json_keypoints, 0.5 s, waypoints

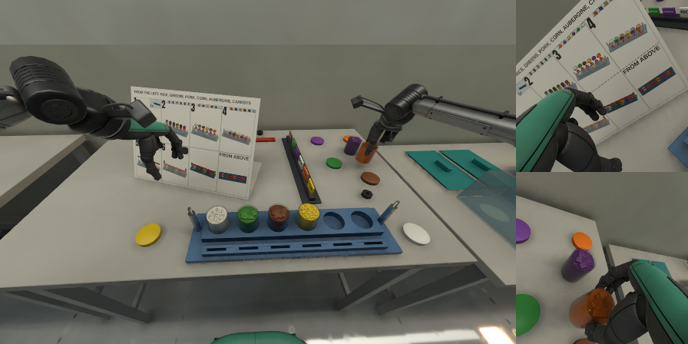R 641 -419 90, 0 -1 -100, 81 -59 0, 45, tips 15 16 124, 24 76 126, 6 76 125, -10 40 60, -21 40 55. L 479 200 168, -1 0 -100, -97 26 1, 64, tips 15 -7 125, 24 -86 126, 6 -86 126, -10 -40 66, -22 -39 59. Base. Head -2 34. Camera 151 -4 436, 73 -3 -68, -4 -100 1
{"right": {"points": [641.2, -418.1, 209.6, 614.9, -400.0, 89.5, 667.4, -438.3, 89.8], "thumb": [15.1, 16.1, 124.3], "index": [23.9, 76.3, 125.6], "middle": [6.2, 75.8, 125.4], "ring": [-9.7, 40.0, 60.4], "little": [-21.3, 40.1, 54.8]}, "left": {"points": [480.3, 200.4, 288.1, 438.5, 211.4, 168.5, 519.9, 189.3, 167.7], "thumb": [14.9, -6.7, 124.6], "index": [23.5, -86.2, 125.5], "middle": [6.3, -85.9, 125.5], "ring": [-9.7, -40.0, 65.9], "little": [-21.7, -38.9, 59.2]}, "base": [0.0, 0.0, 0.000], "head": [-0.040, 0.602]}

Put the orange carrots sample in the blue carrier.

{"right": {"points": [537.2, -366.6, 253.2, 512.2, -366.1, 133.1, 562.6, -368.0, 133.2], "thumb": [16.0, 32.7, 122.0], "index": [22.8, 66.3, 124.2], "middle": [6.1, 65.8, 122.9], "ring": [-9.7, 41.0, 57.5], "little": [-21.4, 41.3, 52.1]}, "left": {"points": [479.0, 200.5, 288.4, 437.2, 211.5, 168.7, 518.7, 189.4, 168.0], "thumb": [14.9, -6.8, 124.6], "index": [23.5, -86.4, 125.5], "middle": [6.2, -86.0, 125.5], "ring": [-9.7, -40.0, 66.1], "little": [-21.5, -38.9, 59.2]}, "base": [0.0, 0.1, 0.000], "head": [-0.038, 0.600]}
